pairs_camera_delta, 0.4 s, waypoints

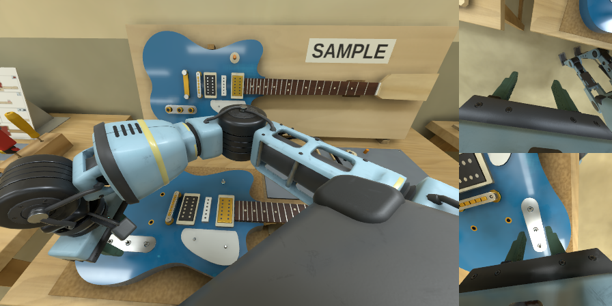R -241 195 346, 0 71 71, -5 71 -71, 40. L -464 257 127, 0 71 70, 100 5 -5, 70. Base. Head -32 45. Camera 1302, 0 -71 -71

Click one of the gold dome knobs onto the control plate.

R: position x=+57 y=-43 z=-2 rotation rx=-0.1 ry=-1.8 rz=-1.6 grip=-9 | L: position x=+0 y=+0 z=+0 grip=-1 | head pan=+0.2 tilt=+0.0
